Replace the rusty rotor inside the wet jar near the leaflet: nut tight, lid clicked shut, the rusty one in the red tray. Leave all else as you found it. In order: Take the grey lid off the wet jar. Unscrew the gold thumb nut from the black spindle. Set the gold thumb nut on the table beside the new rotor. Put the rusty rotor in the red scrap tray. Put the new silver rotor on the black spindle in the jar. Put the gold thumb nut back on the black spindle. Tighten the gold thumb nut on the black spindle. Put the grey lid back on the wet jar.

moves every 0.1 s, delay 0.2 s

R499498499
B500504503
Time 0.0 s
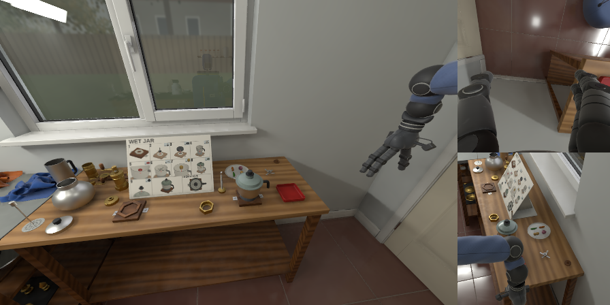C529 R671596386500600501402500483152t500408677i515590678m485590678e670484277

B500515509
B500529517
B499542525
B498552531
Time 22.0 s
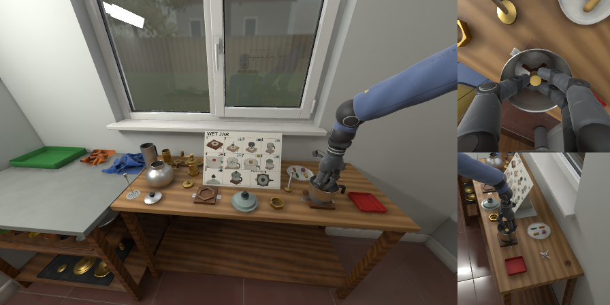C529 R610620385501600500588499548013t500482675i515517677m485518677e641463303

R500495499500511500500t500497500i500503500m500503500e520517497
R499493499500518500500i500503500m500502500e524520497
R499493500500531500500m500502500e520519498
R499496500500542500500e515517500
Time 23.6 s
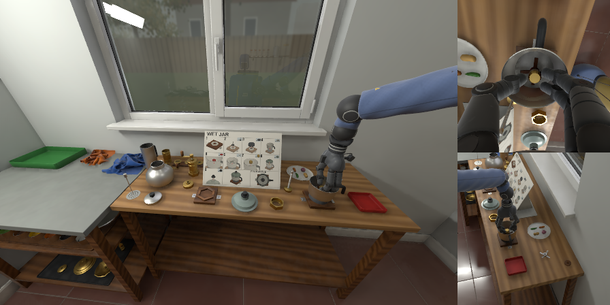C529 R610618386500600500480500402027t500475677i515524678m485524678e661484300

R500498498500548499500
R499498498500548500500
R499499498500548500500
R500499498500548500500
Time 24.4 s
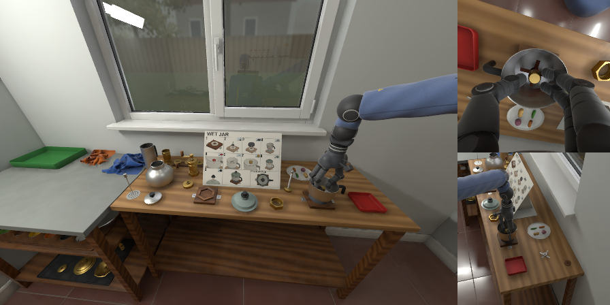C529 R611618386500600500400500508027t500475677i515524678m485524678e667492300

R499499498500548500500e508515501
R498498499500548500500
R499499498500548499500
R498498498500548499500
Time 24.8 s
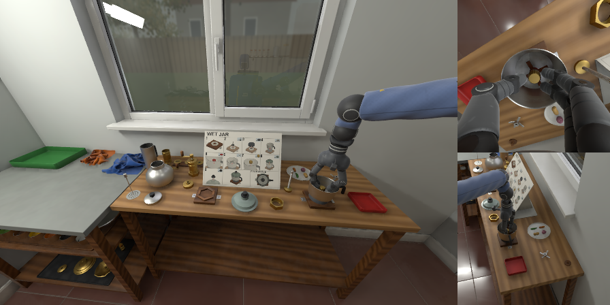C529 R611618385500600500431500572027t500475677i515524678m485524678e669497300

R498498498500548500500
R498498499501545500500
R499499499501536500500e497495500
R499499499500525500500
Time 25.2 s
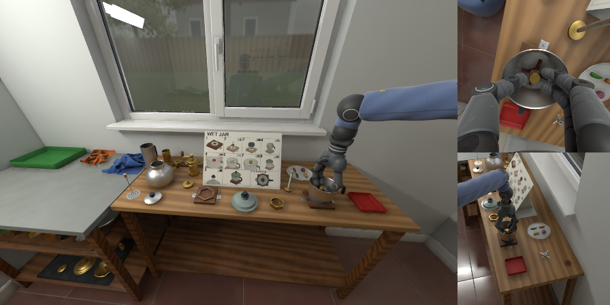C529 R610618385500600500494500600027t500475677i515524678m485524678e671500300

R498497499500512500500
R499499499500503500500
hold
hold
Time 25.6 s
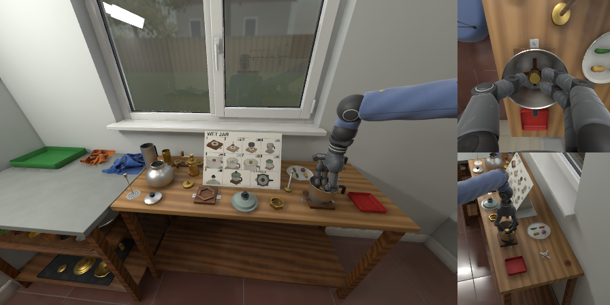C529 R610618385500600500517500599027t500475677i515524678m485524678e670497300

R499501498500499500500t500505500i500495500m500496500
R499504498500498500500
R499504498500496500500t500505500i500495500m500496500
R500501498500493500500t500505500i500495500m500496500
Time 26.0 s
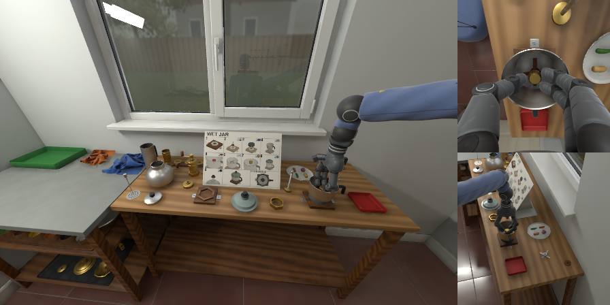C529 R610619385500600500515500599021t500478677i515521678m485521678e670498300

R500499498500489500500t500502499i500498499m500499499
R500499499500483500500t500507497i500494498m500495498e497494500
R500499499500471500500t500510496i500492497m500493498e492486500
R500498499500459500500i500492497m500493498
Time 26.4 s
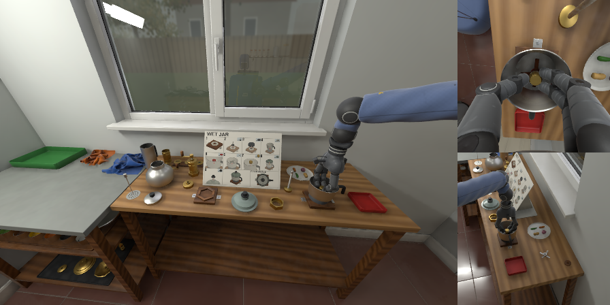C529 R610620385500600500498500600017t500480676i515519678m485520677e669496300

R501498500500453500500t500511496i500491497m500492498
R501499500501452500500t500512495i500490496m500491497
R500499500501452500500t500513495m500490497
R500498501500452500500
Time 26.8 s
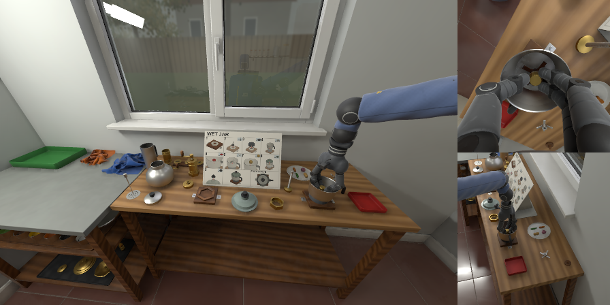C529 R611620385500600500437500577015t500481676i515518678m485519677e666490300

R500498501499452500500
R499498501500452500500
R499498501500452500500
R499498501500452500500
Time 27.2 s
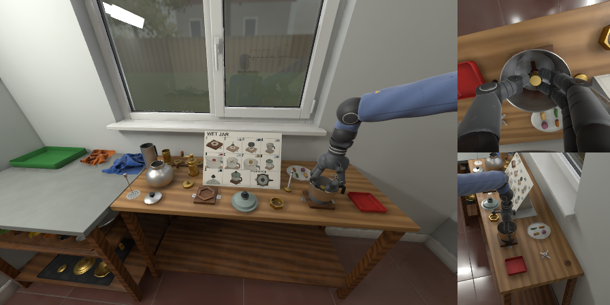C529 R611620385500600500401500516015t500481676i515518677m485519677e662486301

R498498501500452500500
R498498501500452501500
R498498501500452501500
R498498500500452500500
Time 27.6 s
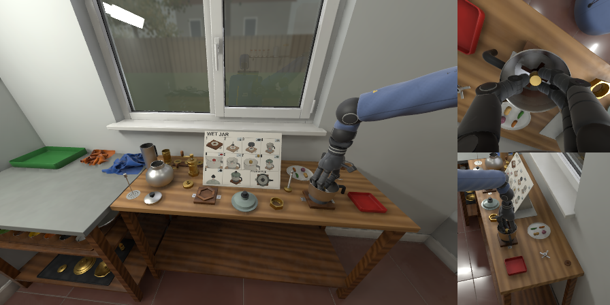C529 R611620386500600500416500446014t500481676i515518677m485519677e658480301

R497499499500452500500
R497499499500452500500
R498498499500451500500
R498499499500450501500
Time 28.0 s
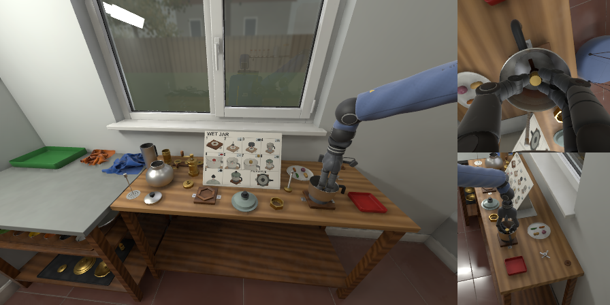C529 R611620387500600500472500404014t500481676i515518677m485519678e652475302

R498499498500450501500
R497498498500450500500
R498498498501449500500
R498499498500450501500e486488503
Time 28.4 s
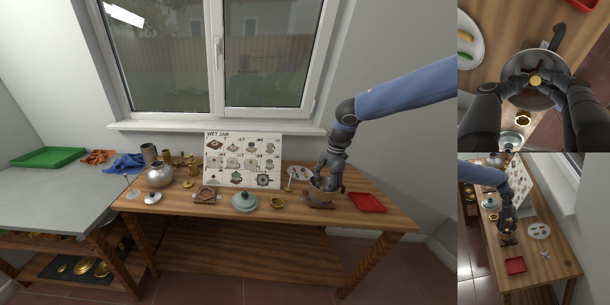C529 R610620386500600500537500407014t500481676i515518677m485519678e648471303

R499498497500449500500
R498498497500449500500
R499499497500450500500
R499498497500450501500
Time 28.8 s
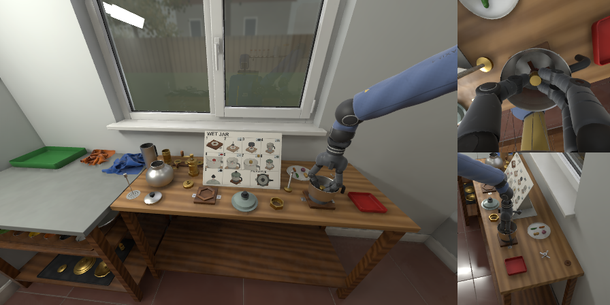C529 R610620386500600500594500467014t500481676i515518677m485519678e639463304

R500498497500451501500
R500499498500459500500e501502502
R500499498500470500500e517513500
R500498498500484500500e517513499
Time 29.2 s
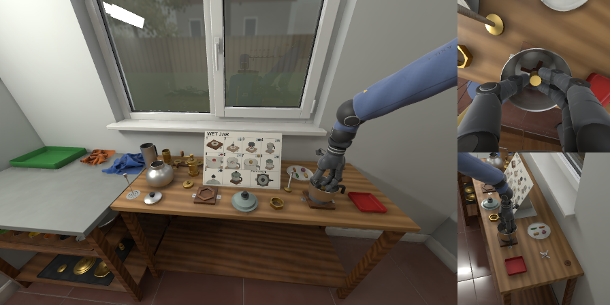C529 R610620385500600500593500536014t500481676i515518677m485519678e635459304

R500498499500495500500
R499499499
hold
Rt500510496i500493498m500492497
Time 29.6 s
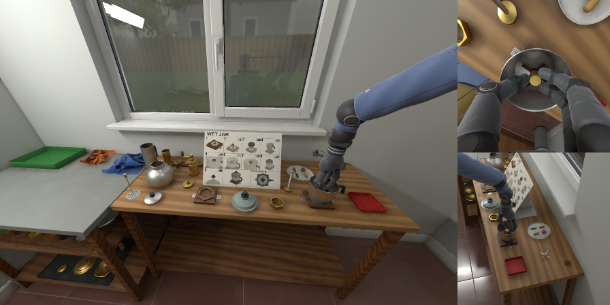C529 R610620385500600500587500549014t500481676i515518677m485519678e639462303

R499498499500501500500t500504499i500497499m500497499e506506501
R499498499500502500500t500499500i500501500m500501500e511510500
R500498499500504500500t500498500i500502500m500502500e514513500
R500497500500506500500t500497500i500503500m500503500e515514500
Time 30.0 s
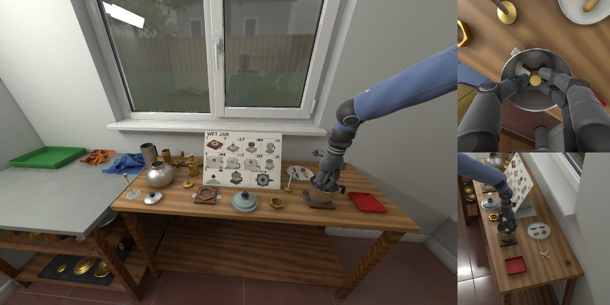C529 R610620385500600500588500548016t500481676i515518678m485520678e640463303

R499495500500511500500t500497500i500504500m500504500e519517498
R499493499500517500500m500502500e523521497
R499494499500529499500t500498500e521520499
R499496500500541499500t500498500e515517501
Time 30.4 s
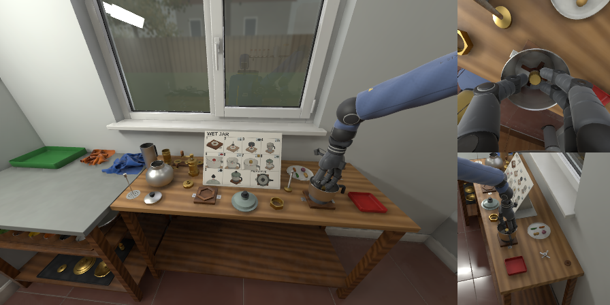C529 R610618385500600500595500532024t500477677i515522678m485523678e649470301

R499498501500547499500i500501500m500501500
R499498501500548499500
R499498500501548500500
R500499499501548500500
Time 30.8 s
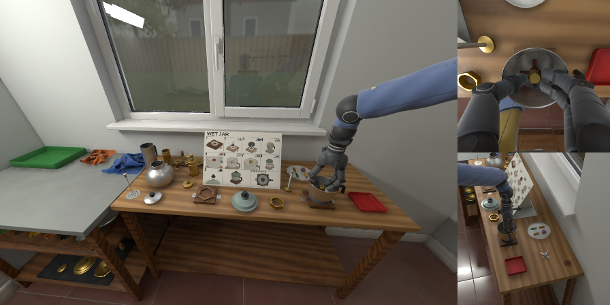C529 R610617386500600500594500467026t500475677i515524678m485524678e654476301

R500499499500548500500
R500499500500546499500
R499499500500545499500
R500499499500545500500e504506502
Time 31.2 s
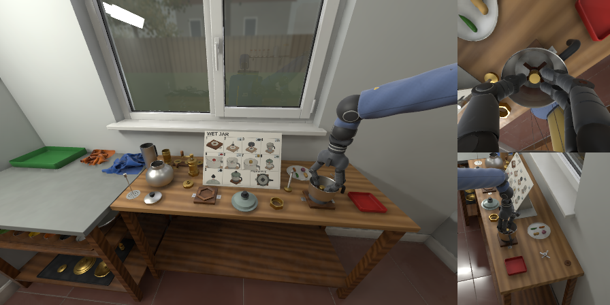C529 R610617386500600500550500413027t500475677i515524678m485524678e659481301

R500498499500546500500
R500497499500548499500
R500499498500548499500
R500499498500547500500
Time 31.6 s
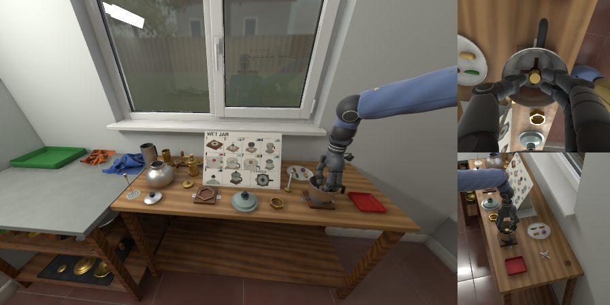C529 R610618386500600500482500402027t500475677i515524678m485524678e661484301

R500498498501548500500
R500498498500548499500
R499499498500547500500
R499499499500548500500
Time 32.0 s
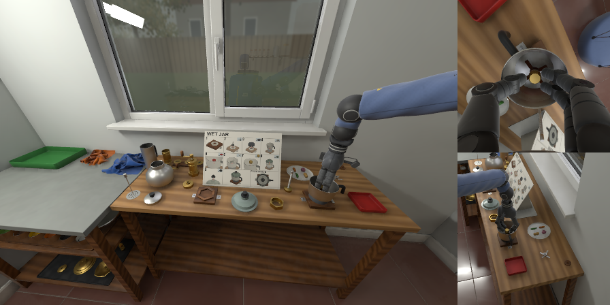C529 R611618386500600500427500431027t500475677i515524678m485524678e664488300

R500499498500548500500
R500498498500548499500
R499498498500548499500
R498498498500548500500e507514501
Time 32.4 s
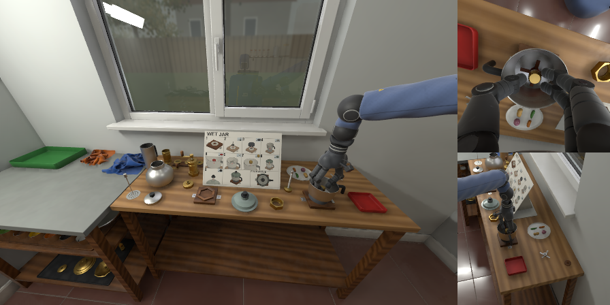C529 R611618386500600500400500506027t500475677i515524678m485524678e667493300

R498498498500548500500
R499499498500548500500
R499499498500548499500
R498498498500548499500
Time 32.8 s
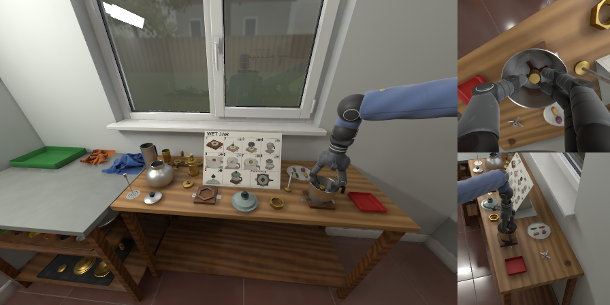C529 R611618385500600500423500564027t500475677i515524678m485524678e669496300

R498498499500548500500
R498499499501545500500
R499499499501536500500e499498500
R499498499500526500500
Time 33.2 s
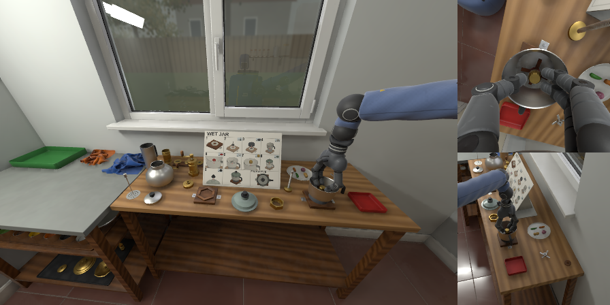C529 R610618385500600500485500599027t500475677i515524678m485524678e670499300

R498497499500513500500
R499499498500504500500e500500500
hold
R499498499
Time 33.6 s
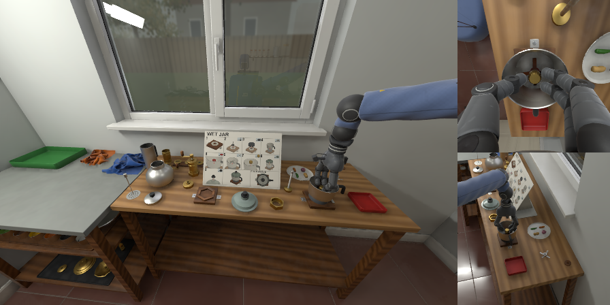C529 R610618385500600500517500599027t500475677i515524678m485524678e670498300

hold
Rt500501500
R499500499t500505500i500495500m500495500
R499503498500498500500
R500504498500496500500t500505500
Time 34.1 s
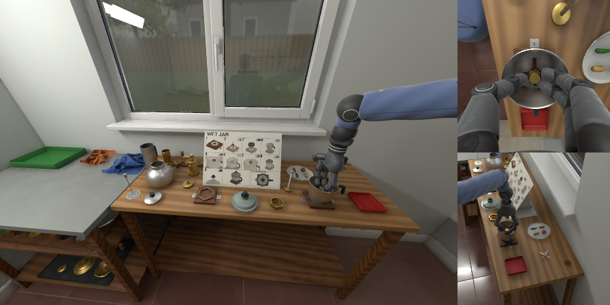C529 R610618385500600500517500599026t500475677i515524678m485524678e669497300

R500502498500495500500t500505500i500495500m500495500
R500500498500491500500t500503499i500498499m500498499
R500499499500487500500t500507497i500494498m500494498
R500499499500476500500t500512495i500490496m500491497e495491500
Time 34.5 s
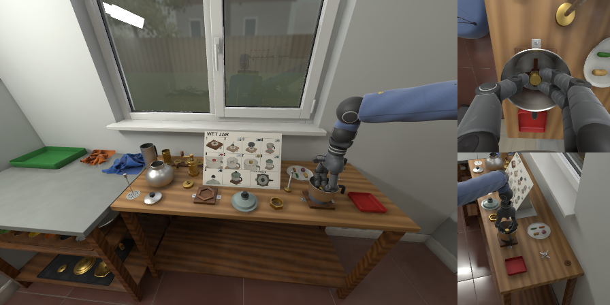C529 R610620385500600500508500600017t500480677i515520678m485520678e669497300

R500499499500463500500t500513494i500489496m500490496
R500498499500455500500t500514494i500489496m500490496
R501498500500452500500
R501499500500451500500t500513495
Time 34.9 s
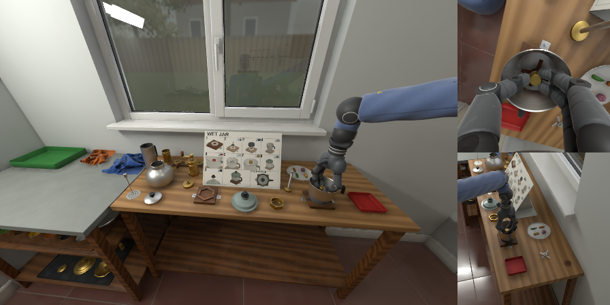C529 R611620385500600500467500595015t500481676i515518677m485519677e667494300

R500499500500452500500m500490497
R500498501500452500500
R500498501500452500500
R499499501500452501500
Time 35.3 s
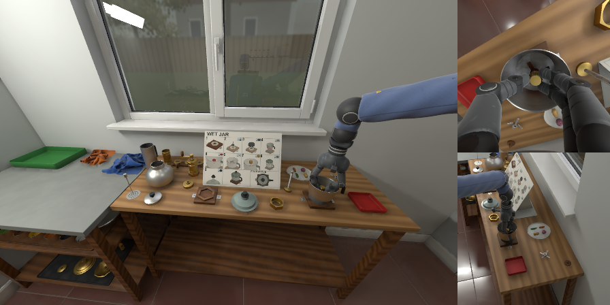C529 R611620385500600500408500540015t500481676i515518677m485519677e663488301

R499498501500453501500
R499498501500452500500
R498499501500452500500
R498498500500452500500
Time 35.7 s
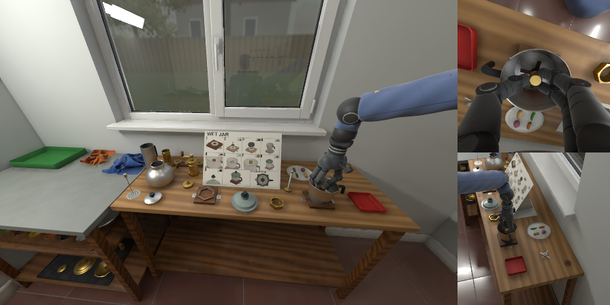C529 R611620386500600500405500470014t500481676i515518677m485519677e660483301

R498498500501452500500
R497498500501452500500
R497498500500452500500
R497499500500451500500
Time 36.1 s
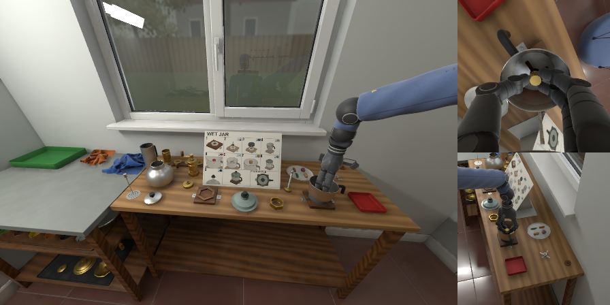C529 R611620386500600500449500414015t500481676i515518677m485519677e655478302

R497498499500451500500
R497498499500450501500e486487504
R497499498500450501500
R497498498500450500500
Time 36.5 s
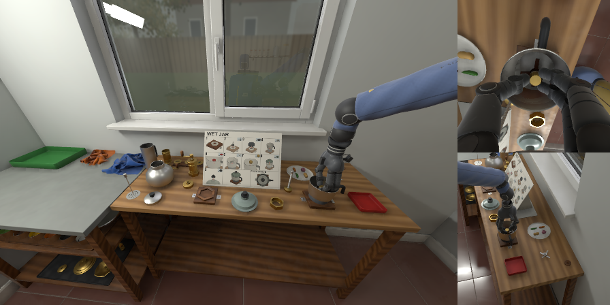C529 R610620387500600500521500402014t500481676i515518677m485519677e649471303

R498498497500449500500
R498499498500450500500
R499499497500450500500
R499498497500450501500
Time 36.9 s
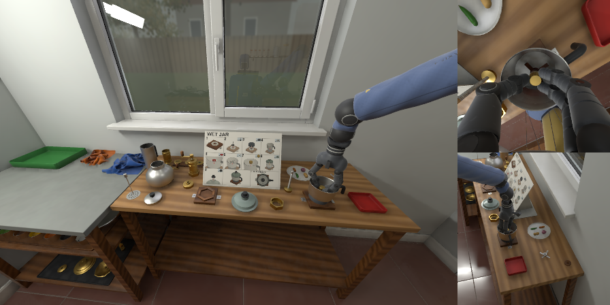C529 R610620386500600500582500443014t500482676i515518677m485519678e642465304

R499499497500450501500
R499499497500450500500
R500498497500455500500e493497503
R500499498500465500500e511510499
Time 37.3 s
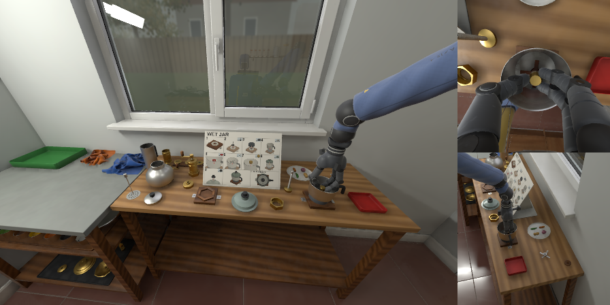C529 R609620385500600500599500515014t500481676i515518677m485519678e636460304

R500499498500477500500e519515498
hold
R499499499500498500500
hold
